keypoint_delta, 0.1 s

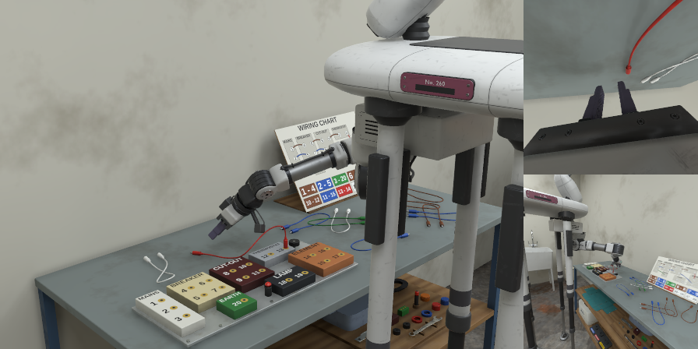R -146 709 1718, -62 73 29, -42 0 -91, 26. Base. Camera 772, -1 30 95, 100 2 0

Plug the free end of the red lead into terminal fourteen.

R472514484498494506496495507 B500500500
